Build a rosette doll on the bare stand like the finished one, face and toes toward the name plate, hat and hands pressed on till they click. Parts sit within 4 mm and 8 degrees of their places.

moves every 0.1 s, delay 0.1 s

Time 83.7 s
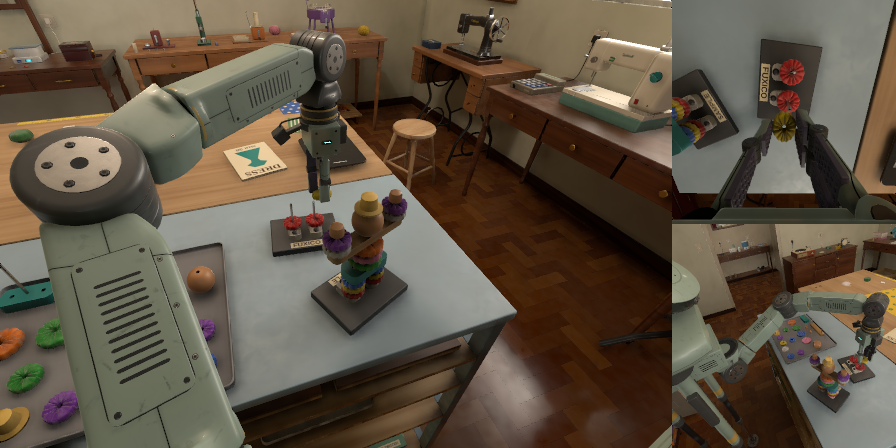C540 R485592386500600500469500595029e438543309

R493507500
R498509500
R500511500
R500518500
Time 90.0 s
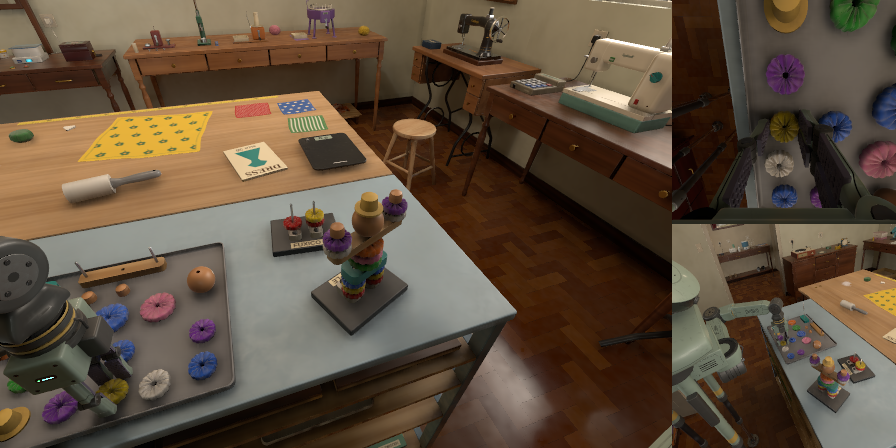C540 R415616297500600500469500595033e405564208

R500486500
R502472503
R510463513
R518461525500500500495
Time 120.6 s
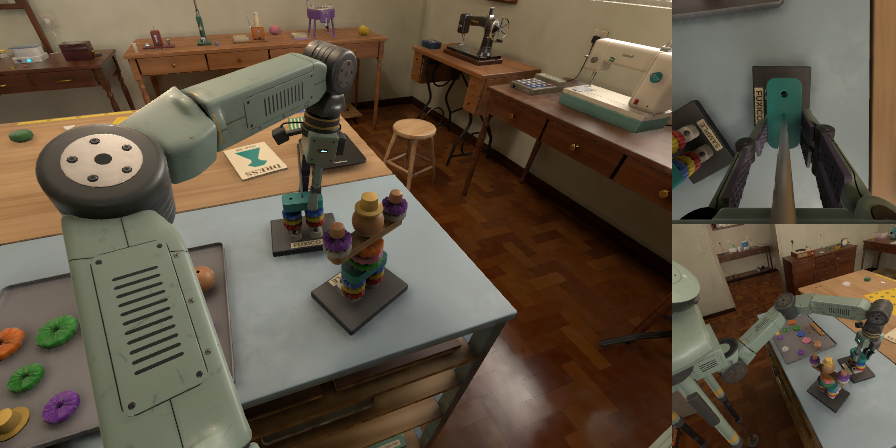C540 R482597385484599497480500598039e442544312

R500505500
hold
hold
R500500500500500500510
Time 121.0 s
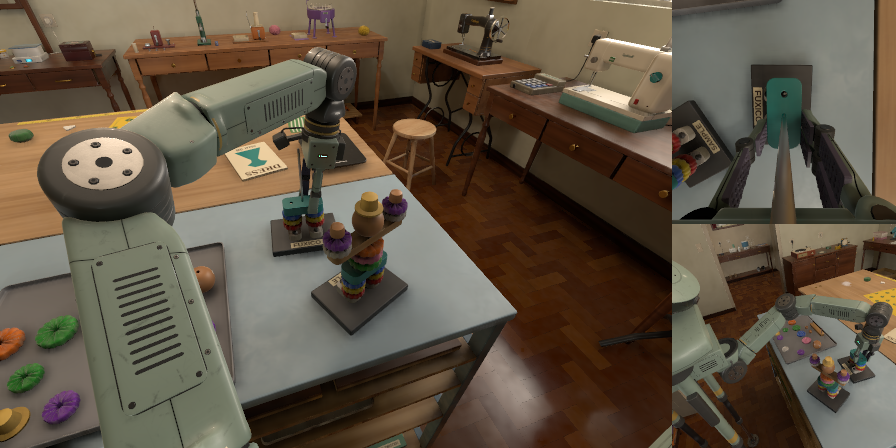C540 R482598386484599497480500598039e442545313

hold
hold
hold
R500497500
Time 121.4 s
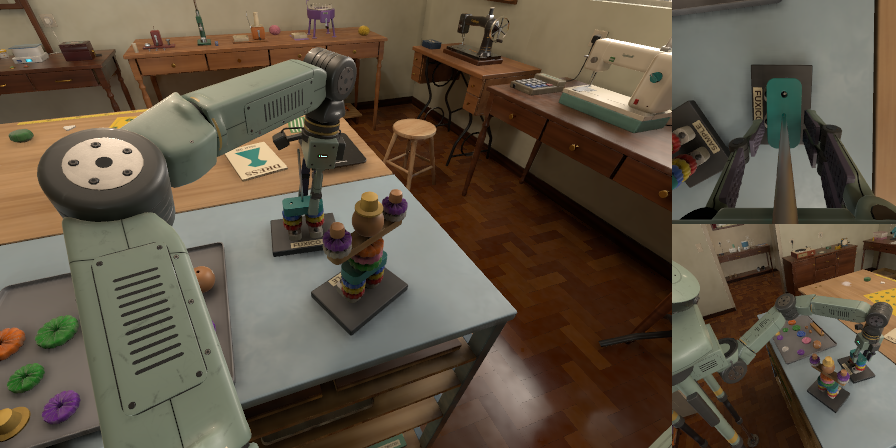C540 R482598386484599497480500598049e442545313

R500484500
R500468500
R498458499
R493457498
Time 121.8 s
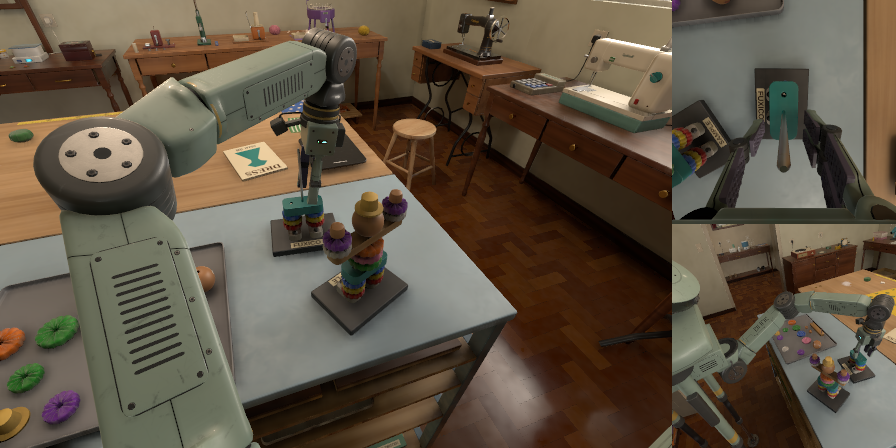C540 R481584385484599497480500598049e444540311

R476464496500501500500
R457474492500502500500
R442484490500502500500
R436492488500503501500
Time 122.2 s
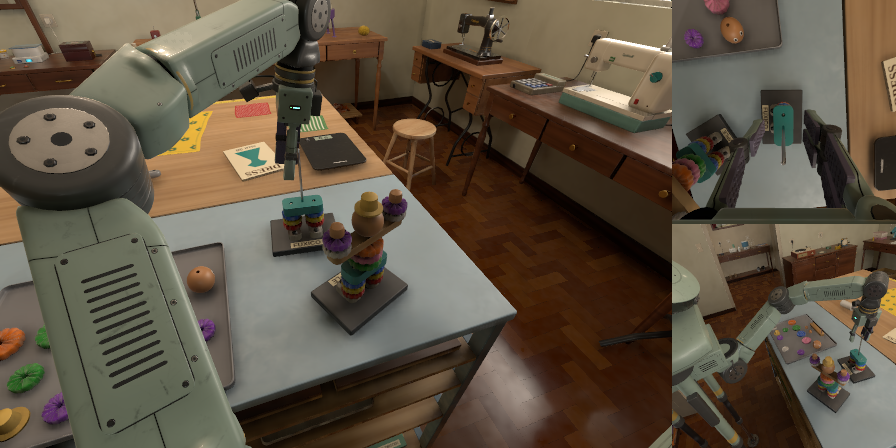C540 R462574382484599498483499598049e439535304

R434499487499504501500
R434502485499504501500
R436506481500503501500
R439509476500504501500e469507468
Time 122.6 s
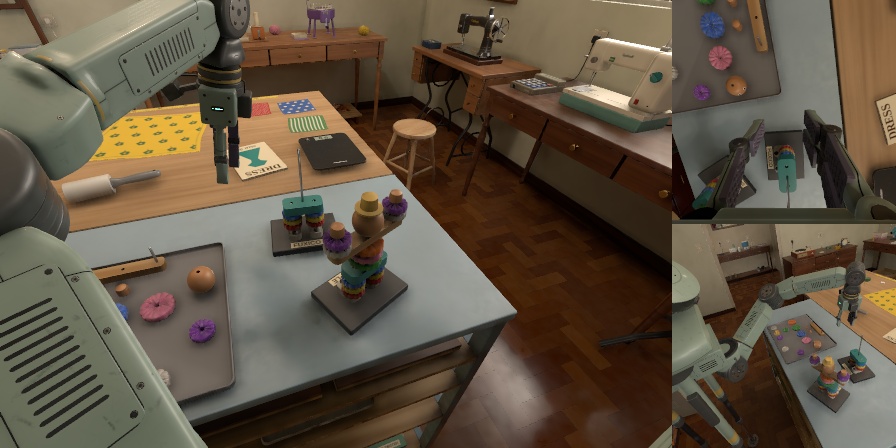C540 R437575376483598498488500599049e426536292

R441512470500504501500e468509462
R445514466500504501500
R449518460499504501500
R453520456499504501500
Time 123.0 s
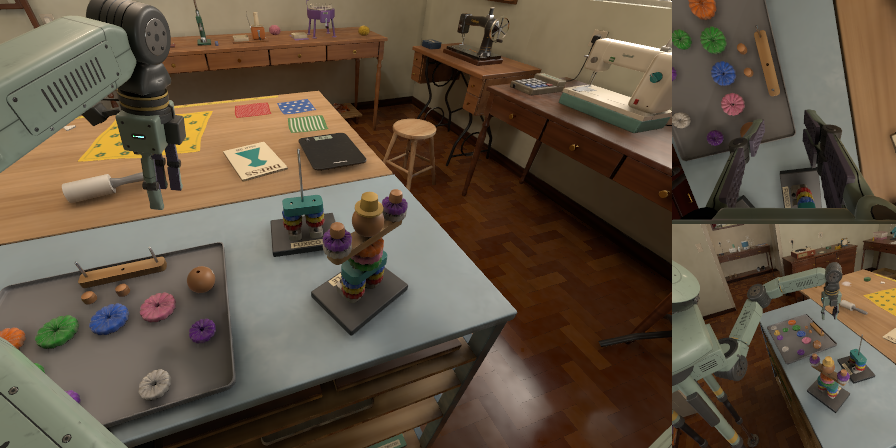C540 R413581361482598499494500600049e413539274

R459523452500504501500
R463525450500503501500
R465526449499503501500
R467526451499503500500
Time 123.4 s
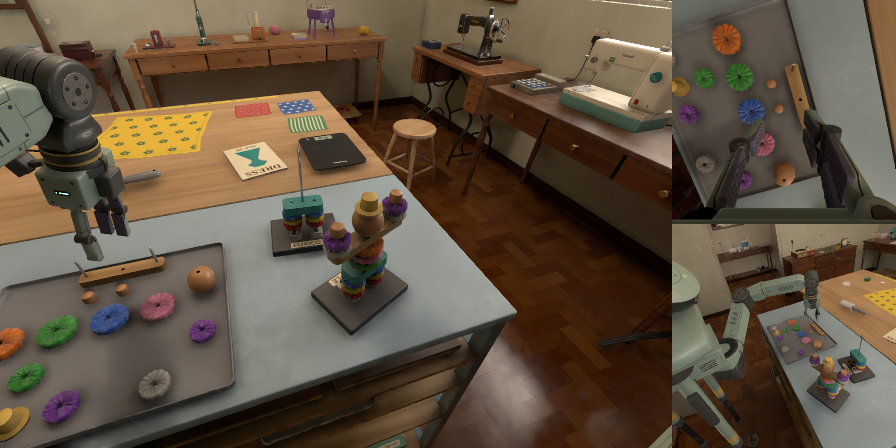C540 R396592340480598500499500600049e404544250

R468527453500503500500
R473525459500502500500e495517458
R481522471499501500500e496517471
R489517483499501500500e498511484
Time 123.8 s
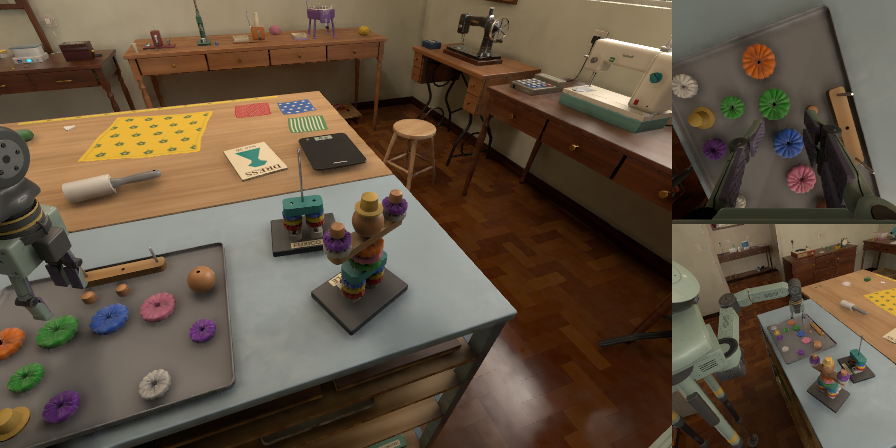C540 R384603322480598501503500600049e402551232

R495510492
hold
hold
hold
hold
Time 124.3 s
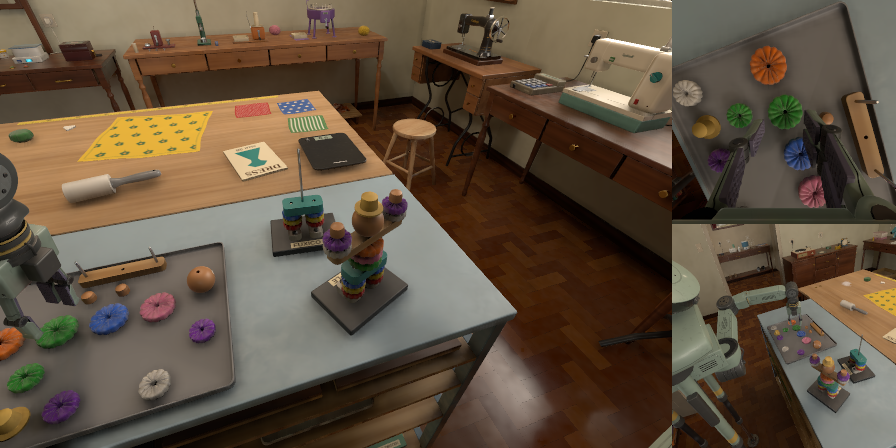C540 R384605321480598501503500600049e402552230

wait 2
R499509501500500500516
R499518501
R500521501
R500518500
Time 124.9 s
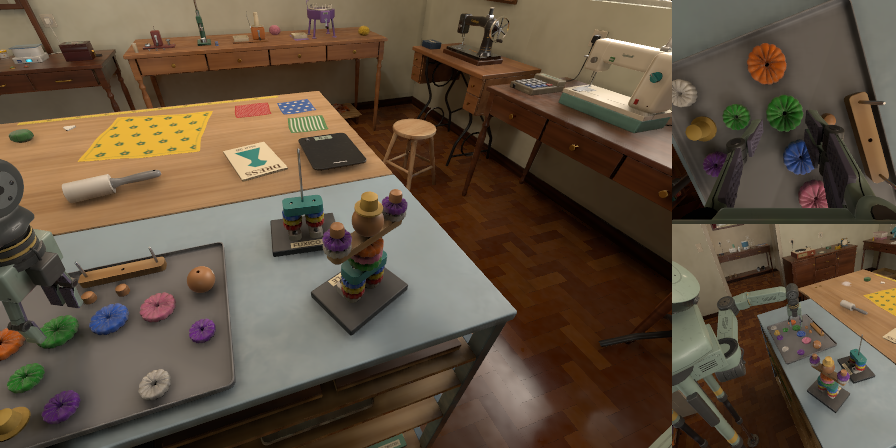C540 R383610321480598500503500600060e401555231

R500515500
R500511500
R500506500
hold
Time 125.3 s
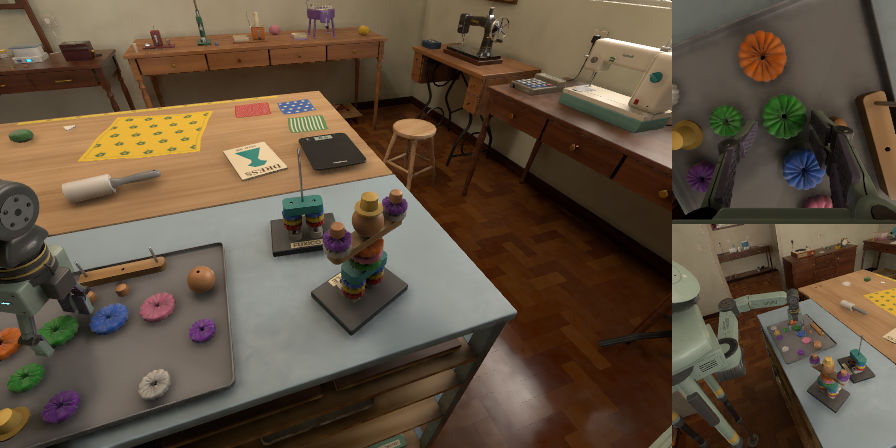C540 R384616321480598500503500600065e400557231

hold
hold
R500500500500500500472
hold
hold
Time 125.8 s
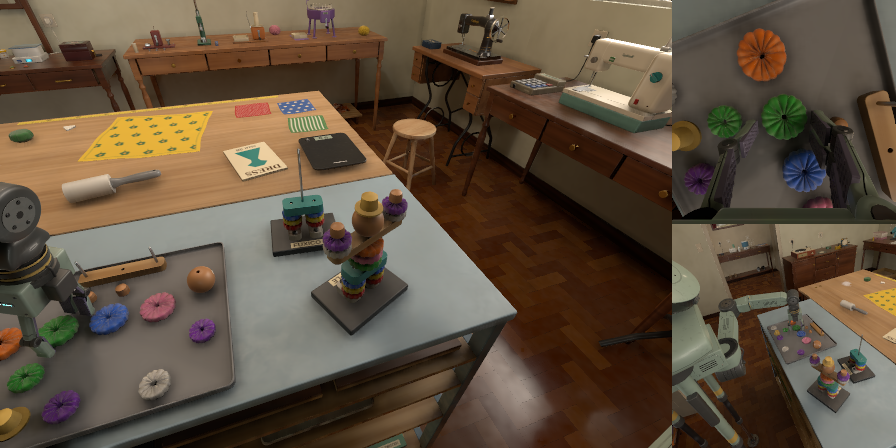C540 R383616321480598501503500600062e400557231

hold
hold
hold
R501495500
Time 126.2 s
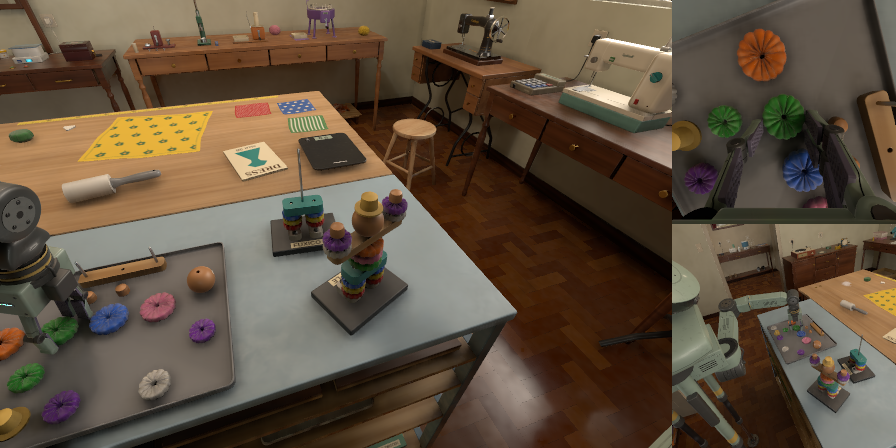C540 R383616321480598501503500600050e400557231

R503485501
R512476506
R526470514500501500500
R538469521500502500492
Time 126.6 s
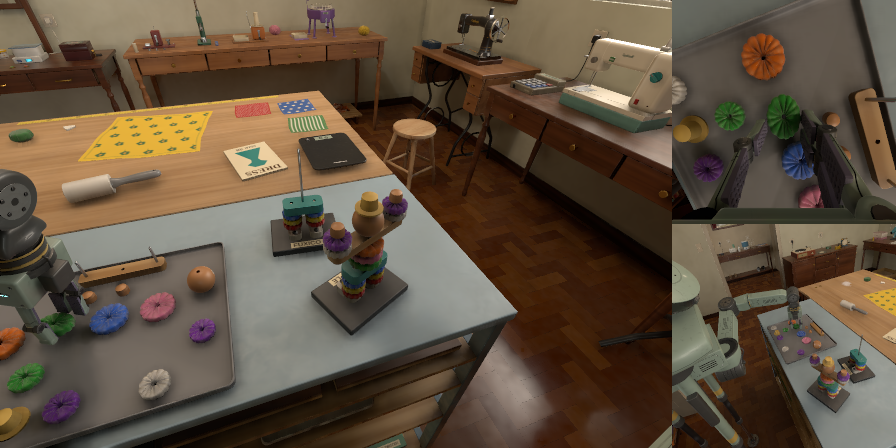C540 R387608323480598501504500600041e402552233

R546469525500502500500
R549472526500502500500
R550473527500503500505
R551473527500503500500
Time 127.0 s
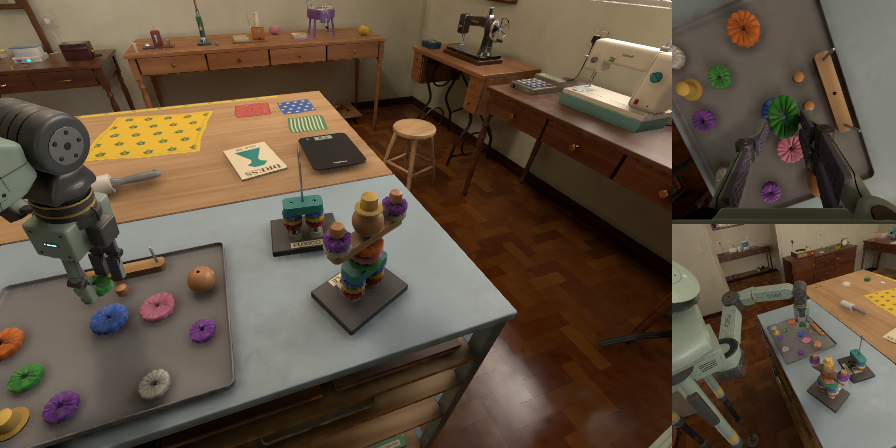C540 R407595333479598501507500600039e405543246

R552473528500503499500e508492540
R551475528500503499500e506501544
R552476529500503499500e512496545
R552476528500503500500e519487543
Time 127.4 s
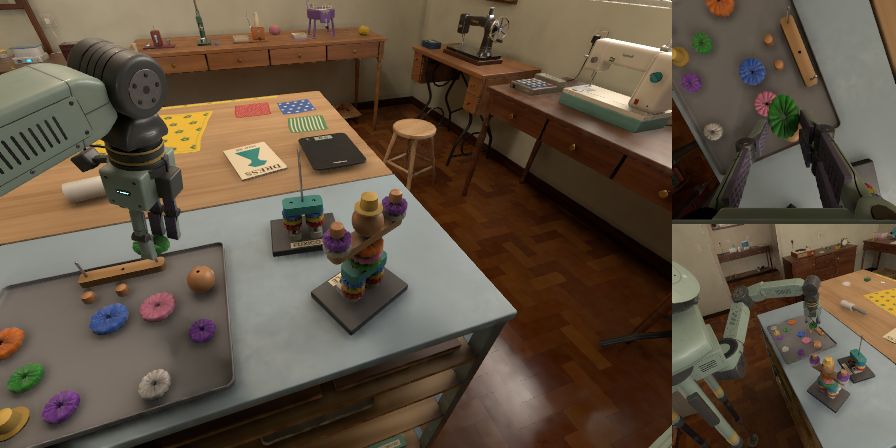C540 R429584346480598502511500599039e409540264

R551476527500503500500e524484541
R553476528500503500500e528484541
R552477528501503500500e530487541
R552477528501503500500e529498545
